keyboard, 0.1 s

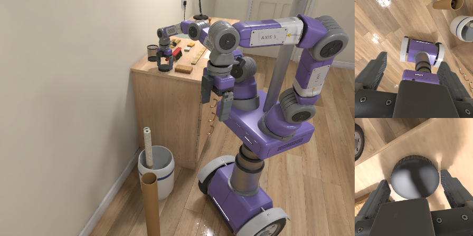R -76 718 1537, 0 100 0, -80 0 60, 94. L 122 434 629, 0 100 0, -43 0 90, 94. Camera 1604, 1 60 80, 100 -1 0

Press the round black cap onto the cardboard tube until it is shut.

R> f3
